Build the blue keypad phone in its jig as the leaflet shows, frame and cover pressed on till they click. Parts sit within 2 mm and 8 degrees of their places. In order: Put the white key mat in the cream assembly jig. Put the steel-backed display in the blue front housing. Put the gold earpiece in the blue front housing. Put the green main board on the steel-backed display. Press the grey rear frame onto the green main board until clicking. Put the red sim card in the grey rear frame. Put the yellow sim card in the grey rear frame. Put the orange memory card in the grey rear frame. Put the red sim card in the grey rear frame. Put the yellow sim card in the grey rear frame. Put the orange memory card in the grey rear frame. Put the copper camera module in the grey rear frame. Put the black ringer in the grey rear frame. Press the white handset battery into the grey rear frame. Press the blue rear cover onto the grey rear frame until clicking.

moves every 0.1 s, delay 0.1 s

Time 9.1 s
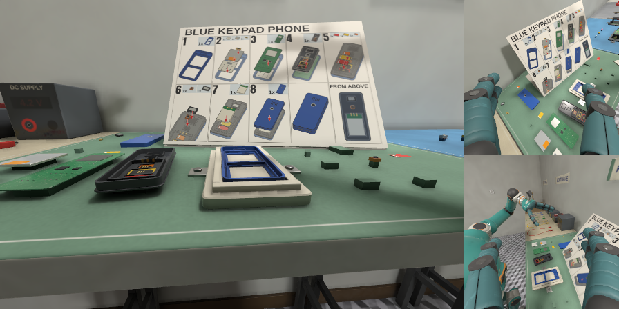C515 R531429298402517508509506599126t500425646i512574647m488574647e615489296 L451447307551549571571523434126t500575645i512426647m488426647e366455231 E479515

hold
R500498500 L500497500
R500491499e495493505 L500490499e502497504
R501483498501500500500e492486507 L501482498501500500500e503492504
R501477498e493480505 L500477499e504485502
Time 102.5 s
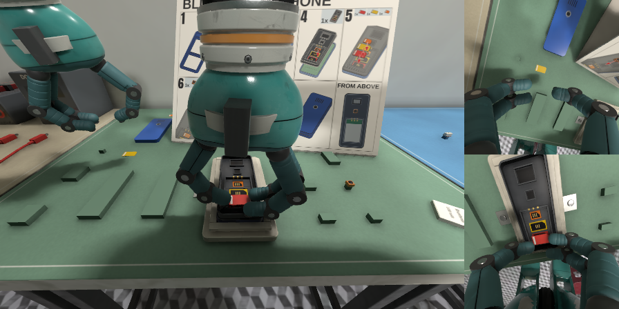C534 R508540283500600500599500485018t500481630i512518631m488514630e582481271 L455527315502598520595492531027t500523629i512478631m488479630e382462282 E517534

Rt500497500i500503500m500507501
hold
hold
hold
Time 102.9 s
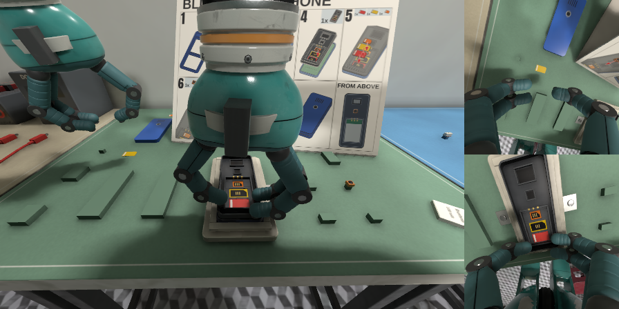C534 R508540283500600500599500485027t500477630i512521631m488520630e582481271 L455527315502598520595492531027t500523629i512478631m488479630e382462282 E517534

hold
Rm500501500
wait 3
R501493500501499501500t500505500i500496500m500496500
R503486500503499502500t500506500i500495500m500495500 L500501500499500500500
R508484502508497503500i500495500 L500507502497500500500
R515485504512496504500t500503500i500495500m500495500 L500514504494500501500
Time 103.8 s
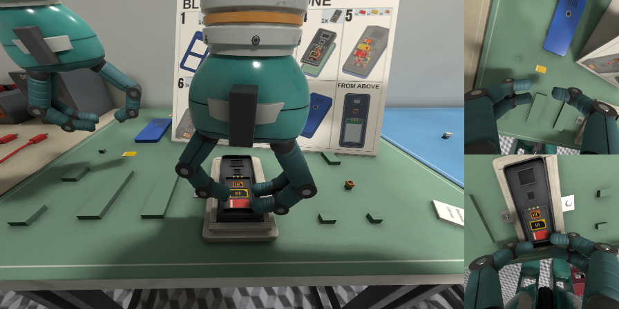C534 R509537283499600502599502486021t500480630i512519631m488519630e584480271 L455527315502598520595492531027t500523629i512478631m488479630e383462282 E517534

R521484506513494504500t500503500i500497500 L500521507491500501500
R526483508513493503500t500500498i500498499m500499499 L500524508489500501500
R533482510512492501500t500507495i500493497m500494497 L500522507490500501500
R539482512510491498500t500501499i500498499m500498499 L500517505493500501500
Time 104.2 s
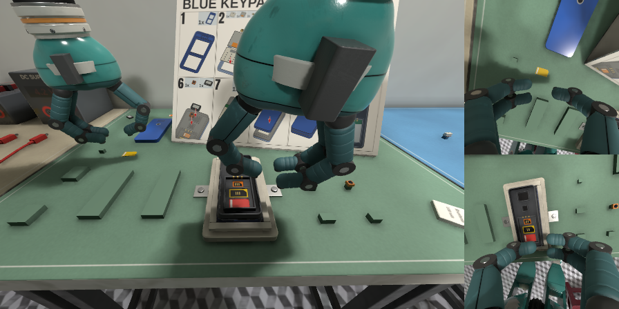C534 R517529286492598521599509496014t500484629i512514631m488515630e596475266 L454536317501600507595497532027t500523629i512478631m488479630e386468285 E517534

R543488514506490495500t500505498i500495498m500495498 L500509503
R543495515503491494500t500498503i500503502m500502502 L500503501499500500500
R543502515501491493500t500498502e526488478
R540507514501492493500
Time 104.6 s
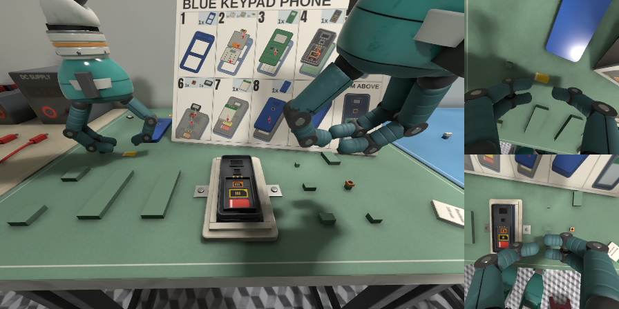C534 R536524292494595530599503510006t500488627i512510629m488511629e612469256 L454540318500600500595500532027t500523629i512478631m488479630e388471287 E517534

R532508511503493495500
R523507507503495497500i500501500
R512503503502497499500
hold
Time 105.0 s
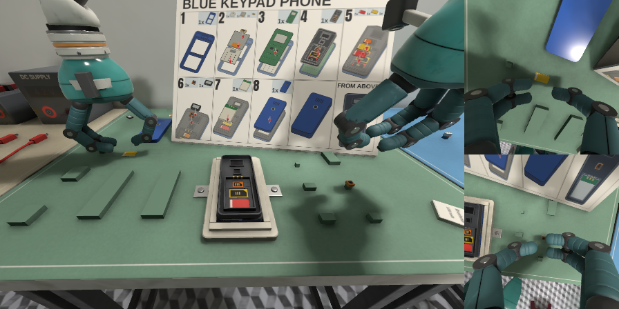C534 R550527297498595532598495521012t500485629i512514631m488514630e620467248 L454540318500600500595500532027t500523629i512478631m488479630e388471287 E517534

hold
hold
hold
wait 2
L500507501500499500500
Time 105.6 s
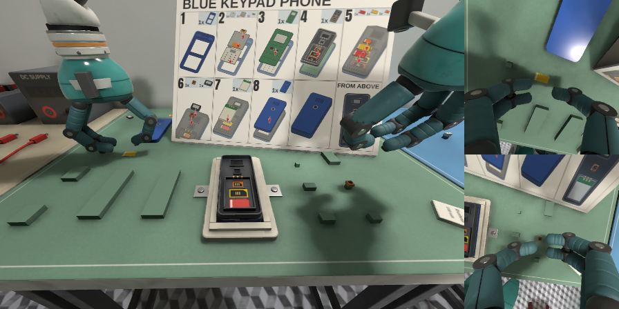C534 R551527297497594533597495522012t500485629i512514631m488514631e620467247 L454540318500600500595500532027t500523629i512478631m488479630e388471287 E517534

L499513501
L499515500
L500513500
L501508500
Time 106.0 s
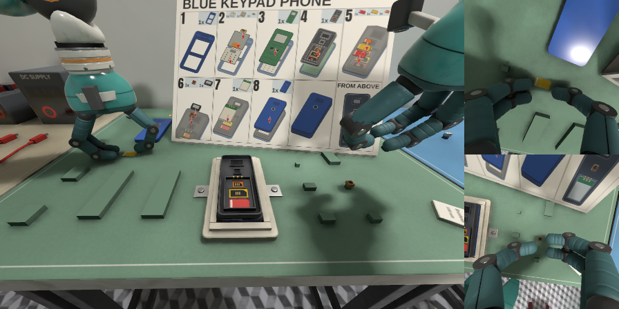C534 R551527297497594533597495522012t500485629i512514631m488514631e620467247 L454545318500600500595500533027t500523629i512478631m488479630e388474287 E517534

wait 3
Lt500500501
Lm500500501
Li500499501
Lt500500501
R500500501
hold
Lt500496500i500504500m500504500
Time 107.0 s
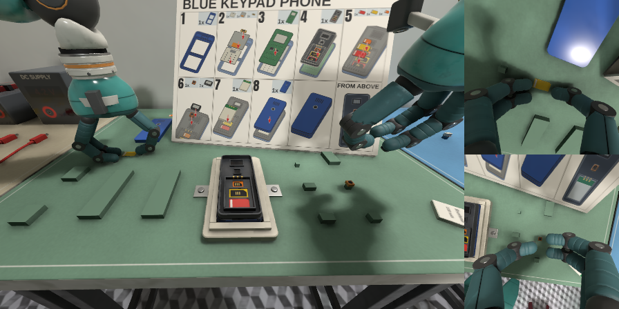C534 R551527297497594533597495522012t500485629i512514631m488514631e620467247 L454546319500600500595500533027t500522629i512479630m488479630e388475287 E517534

R500500500 Lt500495500i500505500m500505500
Lm500505500
Lt500497500i500504500m500505500
Lt500502500i500500501m500499500
Lt500500499i500502499m500500499
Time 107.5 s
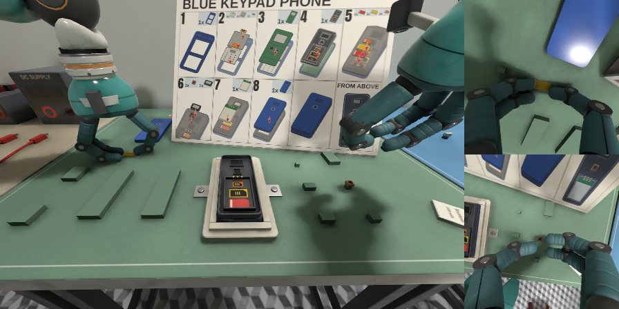C534 R551527297497594533597495522012t500485629i512514631m488514631e620467247 L454546319500600500595500533018t500518629i512482630m488484630e388475287 E517534

Lt500499499m500500499
Lt500497499i500503499m500502499
Li500503500m500502500
Lt500498499
hold
L500500500t500497499m500501500
L500495500
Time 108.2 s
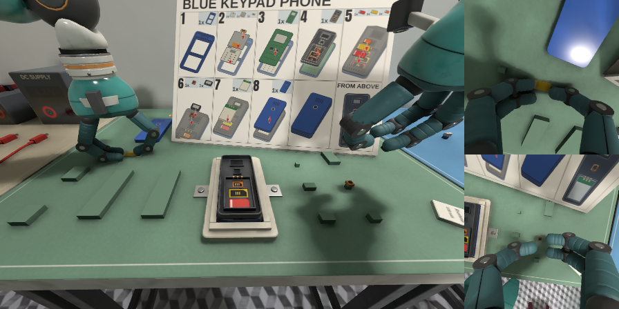C534 R551527297497594533597495522012t500485629i512514631m488514631e620467247 L454546319500600500595500533018t500519629i512482630m488486630e388475287 E517534

L500489500
L501483499501500500500i500505498m500501500
L504481497502500500500
L514478491505501499500
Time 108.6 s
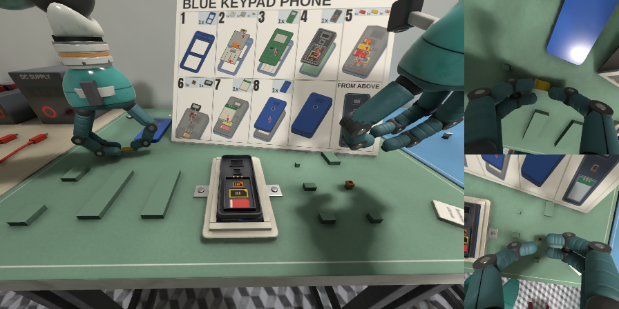C534 R551527297497594533597495522012t500485629i512514631m488514631e620467247 L454542318500600501595500532017t500518629i512482631m488486629e388472287 E517534

L524476485508502499500
L533476481507502498500
L537478478505503497500
L539482477503503497500e526503520
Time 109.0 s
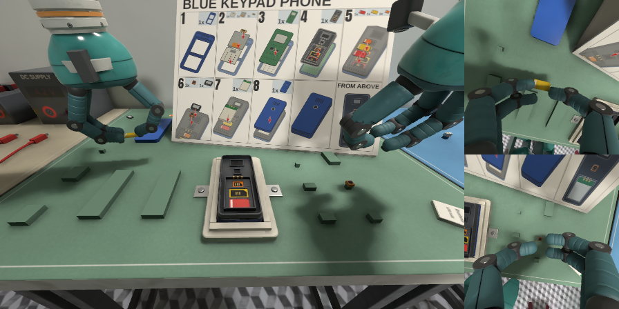C534 R551527297497594533597495522012t500485629i512514631m488514631e620467247 L464532313502599510595495530017t500518629i512482631m488487629e391471290 E517534

L541486476501503498500e533505523
L542493476499503499500
L542500476498502499500
L542508476496502499500
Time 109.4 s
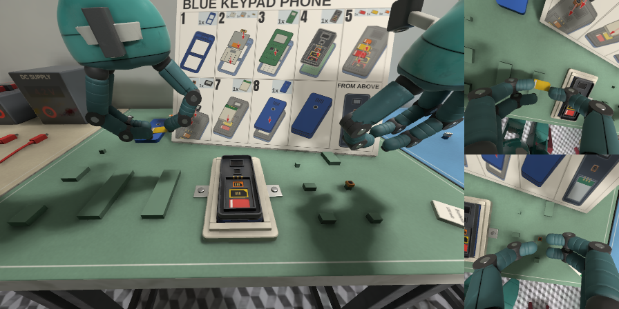C534 R551527297498594533597495522012t500485629i512514631m488514631e620467247 L480526304506599513596491526017t500518629i512482631m488487629e405473299 E517534

L541513477495503501500
L539515478494503503500
L536515480494502505500
L525516486495502504500
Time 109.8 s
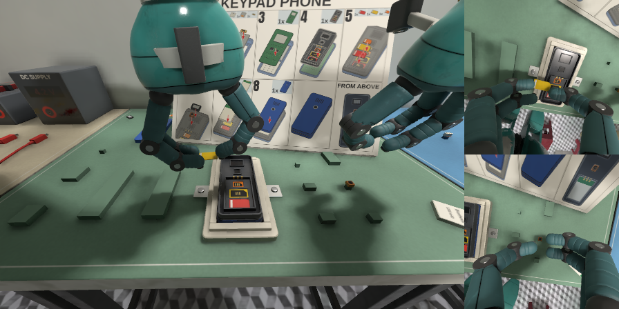C534 R551527297498594533597495522012t500485629i512514631m488514631e620467247 L500531292504600505597495522017t500518629i512482631m488487629e426481306 E517534

L514516492497501502500
L505511497
L501504499500500500500
hold
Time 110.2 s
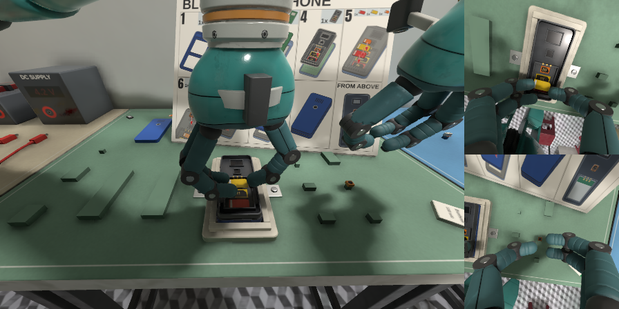C534 R551527297497594533597495522012t500485629i512514631m488514631e620467247 L508537288500600500598500521017t500518629i512482631m488487629e436486307 E517534

hold
hold
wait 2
L501505501
L501510502500499500500
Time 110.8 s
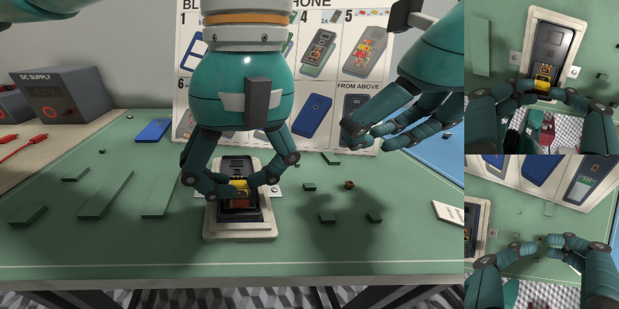C534 R551527297497594533597495522012t500485629i512514631m488514631e620467247 L508537288500600500598500521017t500518629i512482631m488487629e436486307 E517534

L501508501t500498499i500506497
L500503500
hold
L500500500
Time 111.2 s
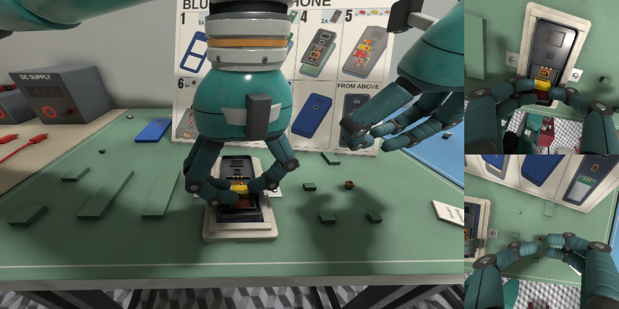C534 R551527297497594533597495522012t500485629i512514631m488514631e620467247 L508540288500600500598500522017t500519629i512483631m488487629e436487306 E517534

hold
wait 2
Lt500498500i500503499
Lt500499500i500501500
Lt500502500i500498500m500498500
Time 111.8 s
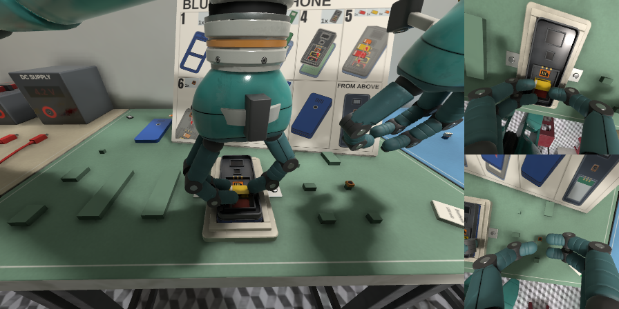C534 R551527297497594533597495522012t500485629i512514631m488514631e620467247 L508540288500600500598500522017t500519629i512483631m488487629e436487306 E517534

Lt500503499i500497500m500497500
Lt500505500i500495500m500494500
Lt500503500i500497500m500494501
Lm500495501
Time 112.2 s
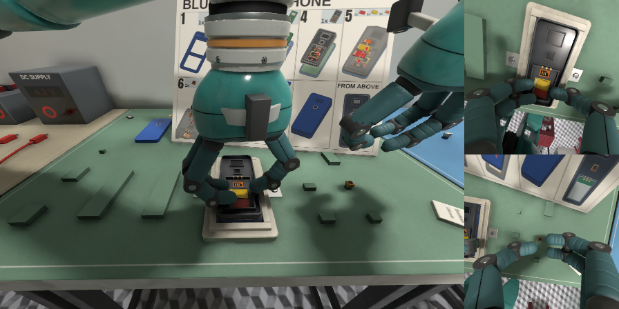C534 R551527297497594533597495522012t500485629i512514631m488514631e620467247 L508540288500600500598500522021t500521629i512481631m488485629e436487306 E517534

hold
hold
hold
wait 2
L497489501500504500500t500507501i500492500m500492500
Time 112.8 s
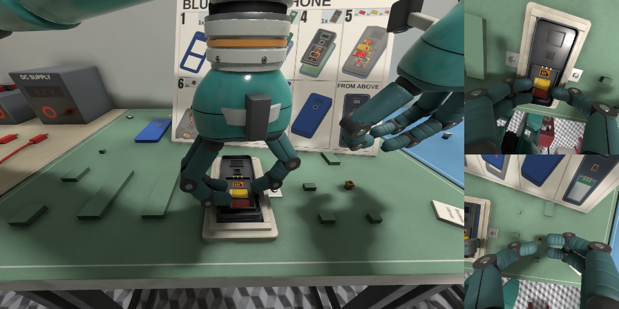C534 R551527297497594533597495522012t500485629i512514631m488514631e620467247 L508540288500600500598500522027t500523629i512479631m488479630e436487306 E517534

L491479502500509500500t500513504i500484507m500483507
L475479505500517500500t500516512i500478516m500477516
L461485508500523500500t500526515i500475514m500475515
L462495508499521500500t500525510i500478507m500478508
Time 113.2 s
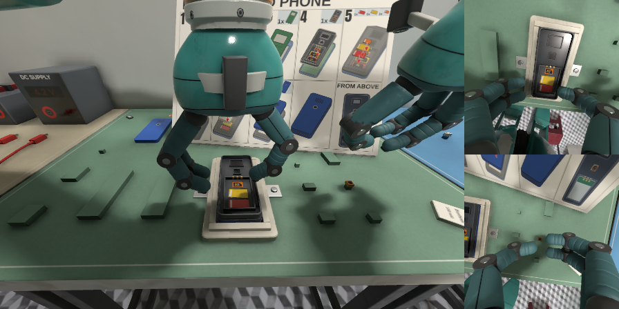C534 R551527297497594533597495522012t500485629i512514631m488514631e620467247 L503533289500600501600500508053t500535635i512464639m488464638e431482307 E517534

L472502506499516500500t500529504i500476502m500476502
L485504502500509501500t500523501i500482501m500482501
L496502500500503501500i500486500m500485500
Li500492500m500492500
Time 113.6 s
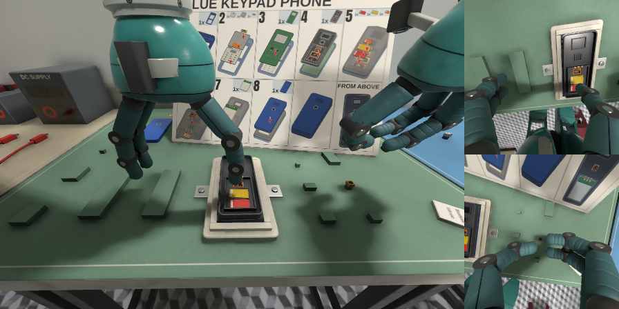C534 R551527297497594533597495522012t500485629i512514631m488514631e620467247 L491532292501600500599499484110t500564646i512437647m488438647e417479304 E517534

Lt500502500
Li500498500
hold
hold
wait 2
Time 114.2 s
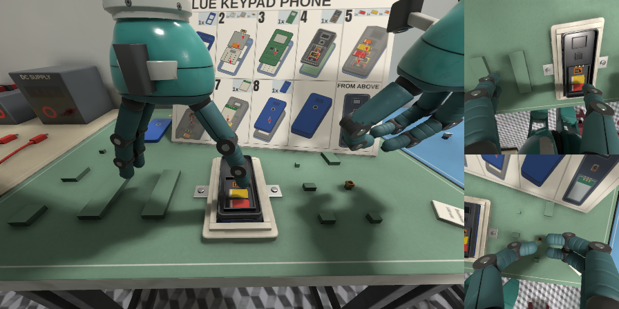C534 R551527297497594533597495522012t500485629i512514631m488514631e620467247 L490533292500600500599500483126t500576646i512426647m488426647e417479304 E517534

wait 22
L500507501
L500513501
L500513500
L501508500
L500504500
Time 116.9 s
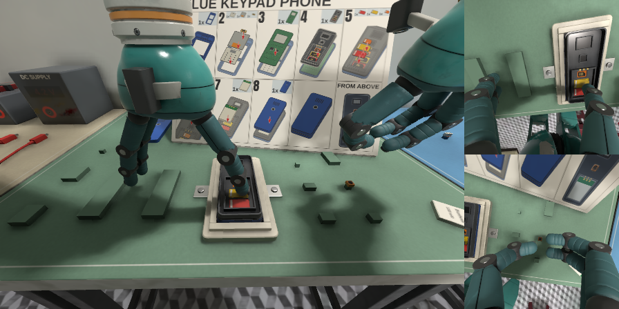C534 R551527297497594533597495522012t500485629i512514631m488514631e620467247 L490537292500600500599500483126t500576646i512426647m488426647e417482303 E517534

L500502500
hold
Lt500499500
hold
hold
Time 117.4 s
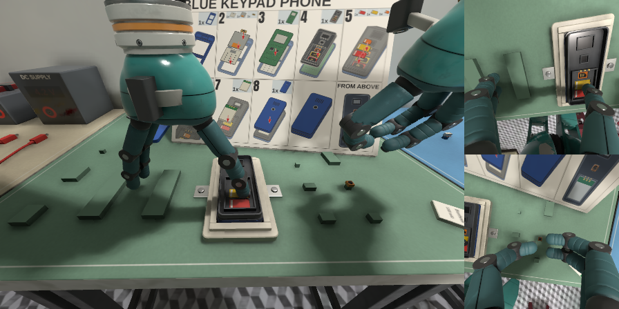C534 R551527297497594533597495522012t500485629i512514631m488514631e620467247 L491538292501600500599499483126t500575645i512426647m488426647e417482303 E517534

hold
L499501503
L500501504
L501501504
L501501502
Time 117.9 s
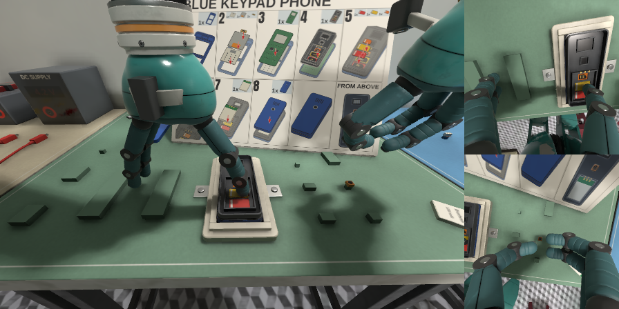C534 R551527297497594533597495522012t500485629i512514631m488514631e620467247 L491538293500600500598499483126t500576645i512426647m488426647e417482303 E517534

Lt500498501
L500500500
L500496501
L500491501
L500487500
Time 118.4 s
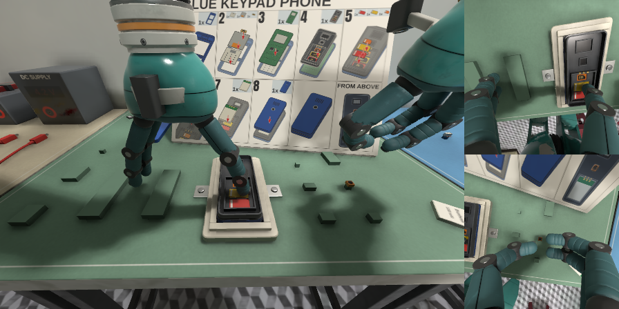C534 R551527297497594533597495522012t500485629i512514631m488514631e620467247 L491537293500600500599500483126t500575646i512426647m488426647e417482303 E517534

L500488500t500501500
L500493500
L500498500
hold
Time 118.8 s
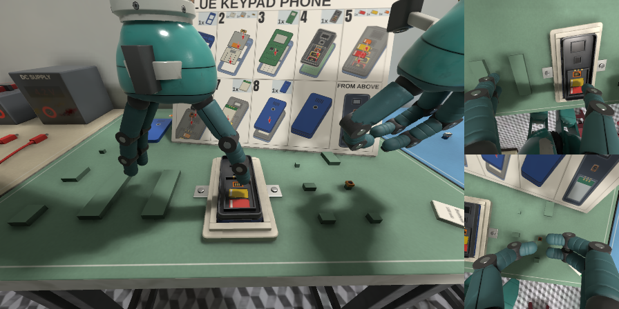C534 R551527297497594533597495522012t500485629i512514631m488514631e620467247 L491533293500600500599500483126t500575646i512426647m488426647e417479304 E517534

L500500500
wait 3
L499500498
L498500497
hold
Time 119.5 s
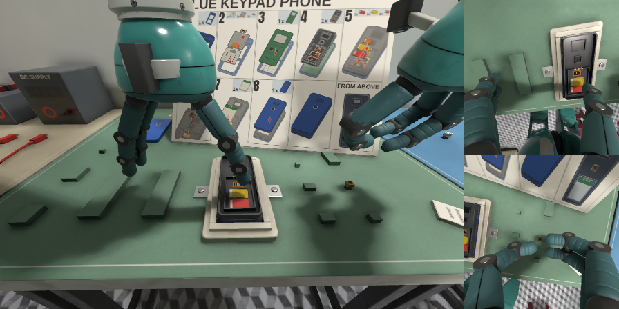C534 R551527297497594533597495522012t500485629i512514631m488514631e620467247 L491532293500600500599500483126t500575646i512426647m488426647e417479304 E517534

hold
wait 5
L500507500
L500513500
L500513500
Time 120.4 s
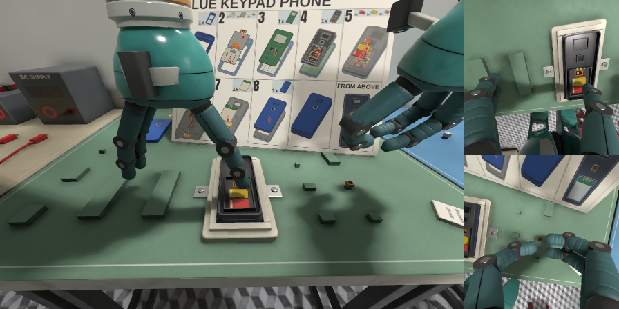C534 R551527297497594533597495522012t500485629i512514631m488514631e620467247 L490535292500600500599500483126t500575646i512426647m488426647e417480304 E517534

L500509500
L500505500
hold
Lt500499500
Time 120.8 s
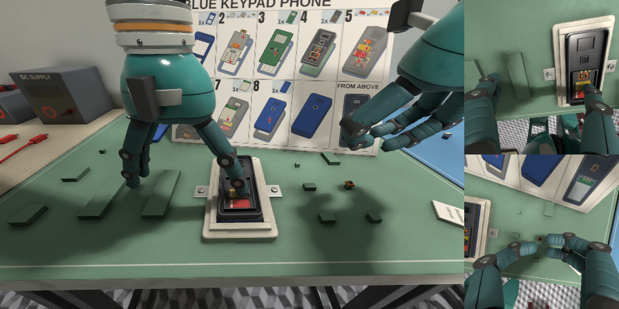C534 R551527297497594533597495522012t500485629i512514631m488514631e620467247 L490538292500600500599500483126t500576646i512426647m488426647e417482303 E517534

hold
hold
Lt500499500
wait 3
L500501497500495501500
L500501495500491501500
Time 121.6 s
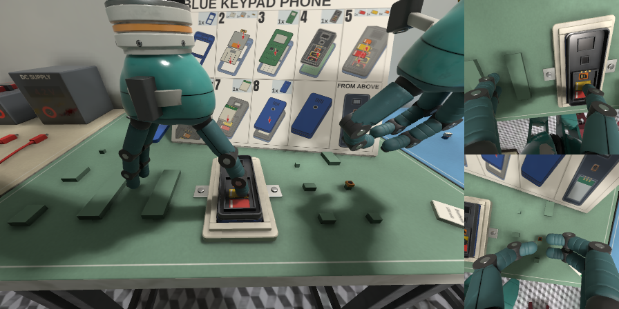C534 R551527297497594533597495522012t500485629i512514631m488514631e620467247 L490538292500600500599500483126t500576645i512426647m488426647e417482303 E517534

L500501494500489500500t500498501
L500501495500490500500
L500501497500494501500
L500500499
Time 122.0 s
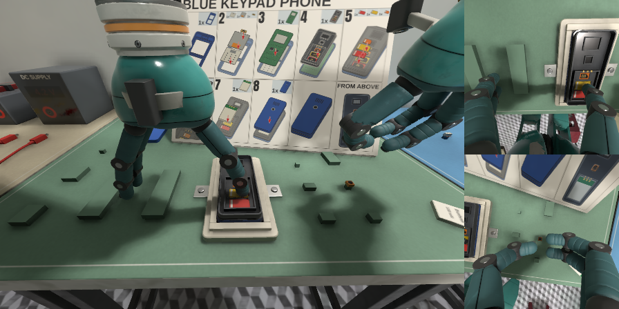C534 R551527297497594533597495522012t500485629i512514631m488514631e620467247 L490538290501600500600499497126t500575645i512426647m488426647e417483303 E517534

L500496500
L500491501
L500488501
L500488500t500501500
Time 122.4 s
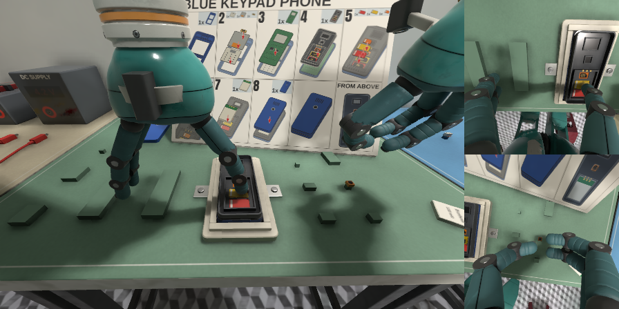C534 R551527297497594533597495522012t500485629i512514631m488514631e620467247 L490537290500600499600500499126t500574646i512426647m488426647e417482303 E517534

L500493499
L500497500
hold
hold
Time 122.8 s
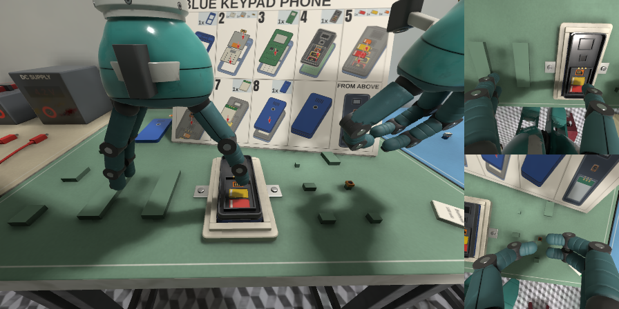C534 R551527297497594533597495522012t500485629i512514631m488514631e620467247 L490533290500600500600500499126t500575646i512426647m488426647e417481304 E517534

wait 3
L501501493
L501501487
L501500490
hold
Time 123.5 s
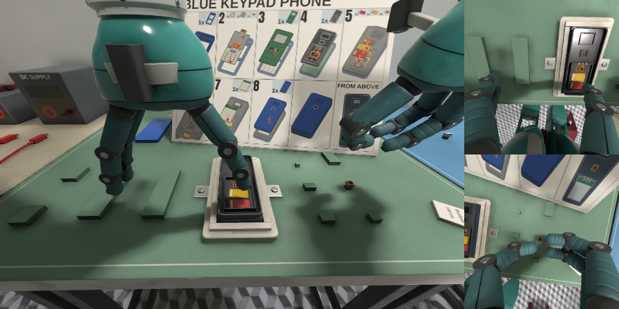C534 R551527297497594533597495522012t500485629i512514631m488514631e620467247 L491533287500600500600500499126t500575646i512426647m488426647e418481304 E517534

hold
L500500500
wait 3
L500508500
L500514500
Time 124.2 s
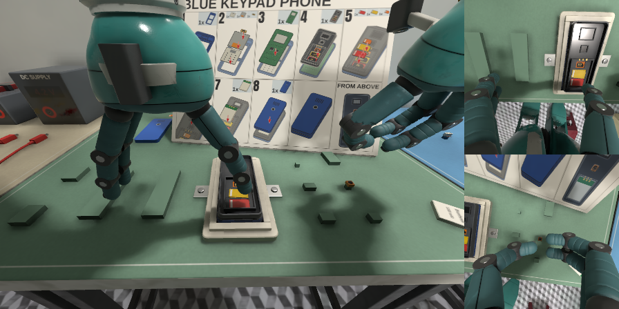C534 R551527297497594533597495522012t500485629i512514631m488514631e620467247 L491533286500600500600500499126t500575646i512426647m488426647e419481304 E517534

L500514500
L500509500
L500504501
L499502503
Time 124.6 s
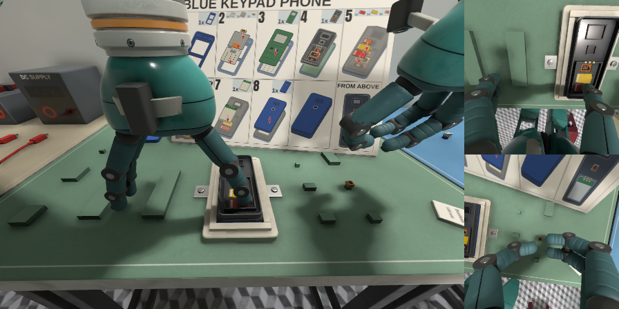C534 R551527297497594533597495522012t500485629i512514631m488514631e620467247 L491538286500600500600500499126t500575646i512426647m488426647e419484303 E517534

L498501504
L498501505t500499500
L498501505
L498501504
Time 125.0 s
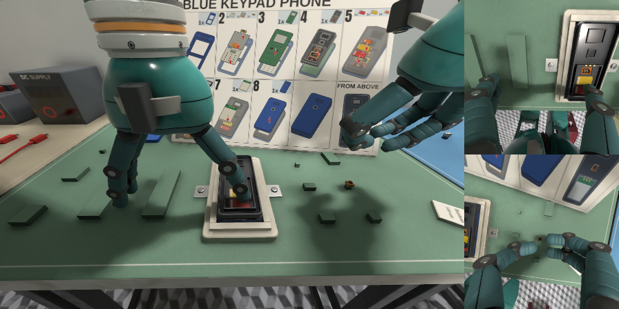C534 R551527297497594533597495522012t500485629i512514631m488514631e620467247 L490538288500600499600500499126t500577645i512426647m488426647e417484303 E517534

L499501503
L500500501t500497501
L500495501
L500490500t500497501
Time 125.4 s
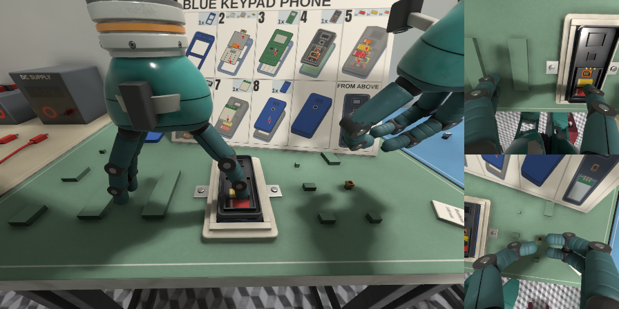C534 R551527297497594533597495522012t500485629i512514631m488514631e620467247 L490538289500600500600500499126t500576645i512426647m488426647e417484303 E517534

L500488500t500499501
L500488500t500501500
hold
L500498500
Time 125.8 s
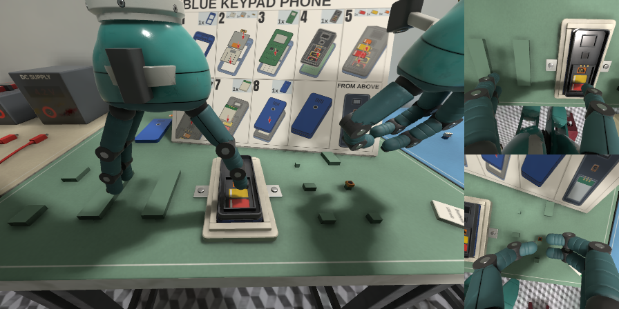C534 R551527297497594533597495522012t500485629i512514631m488514631e620467247 L490533289500600500600500499126t500575646i512426647m488426647e417481304 E517534

hold
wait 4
L497493503501494499500t500492500i500509500m500508500
L492486507502487499500t500488500i500512500m500512500e489487498
L481489515502477499500t500489499i500511499m500510499e476485493
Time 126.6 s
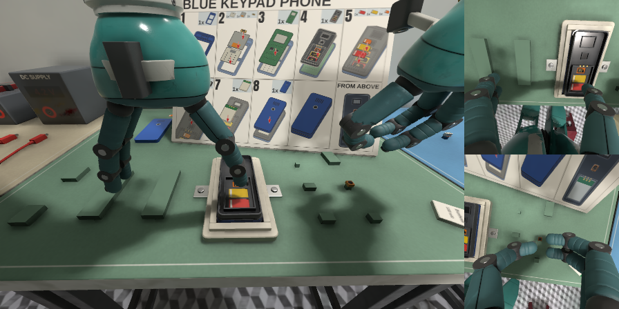C534 R551527297497594533597495522012t500485629i512514631m488514631e620467247 L490532289500600500600500500126t500575646i512426647m488426647e416480304 E517534

L473495522503466497500t500491499i500510499m500509499
L467499526503460497500t500493500i500511500m500510500
L466498529503458497500t500494500i500512500m500511500
L466499529501458498500t500494500i500512500m500511500
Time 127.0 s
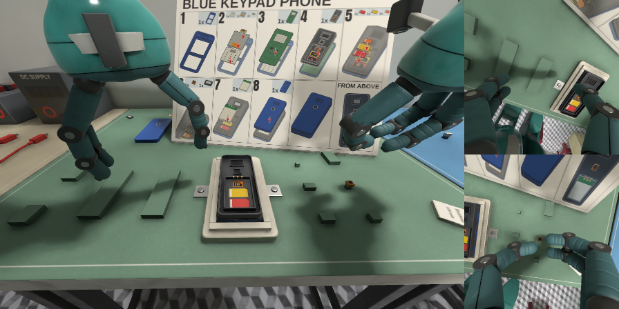C534 R551527297497594533597495522012t500485629i512514631m488514631e620467247 L478528298503600505588495548099t500559645i512443647m488442647e403474298 E517534

L466499529500458498500t500494500i500512496m500511498
L467498530500457498500t500493500i500512491m500511494
L468498530500458498500t500492500i500513485m500512488
L471499533501458498500t500491498i500511488m500513486
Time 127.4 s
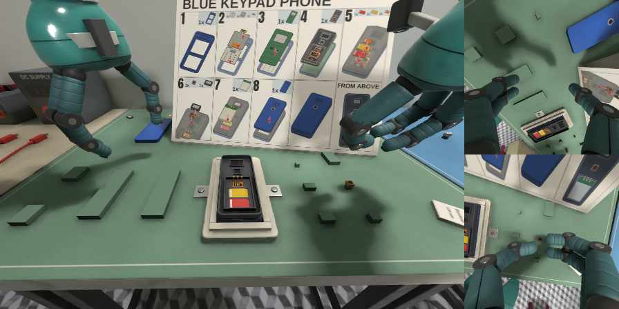C534 R551527297497594533597495522012t500485629i512514631m488514631e620467247 L465527309502600508548492587080t500553646i512457645m488455646e390470289 E517534

L474499536501458498500t500491494i500510493m500511490e492492493
L478499539501457497500t500491491i500510498m500510495
L483499541501457497500t500489487i500511499m500509498
L488499542500458497500t500489489i500506499m500512499
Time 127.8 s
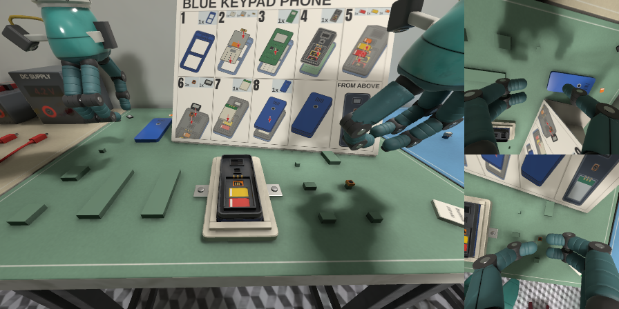C534 R551527297497594533597495522012t500485629i512514631m488514631e620467248 L451526327501600509476491597051t500540640i512473631m488472631e386466285 E517534

L493499543500458496500t500491493i500506500m500505500
L499500545501458496500t500493497i500505500m500505500
L502500545501458497500t500495500i500504500m500503500
L504500545501457497500t500494500
